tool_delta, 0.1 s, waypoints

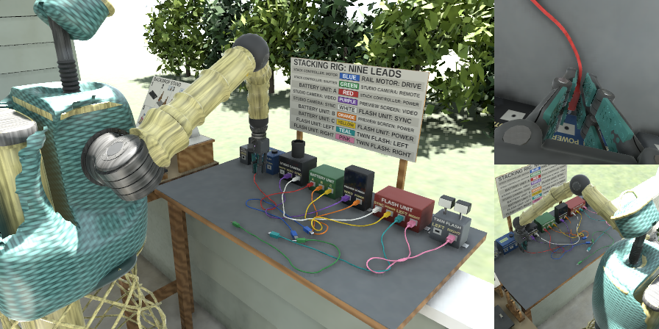R 39 691 1613, 0 100 0, -68 0 73, 12. Base. Camera 739, -1 38 92, 100 2 0

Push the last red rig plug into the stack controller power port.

R486501500500500498488 B500500500
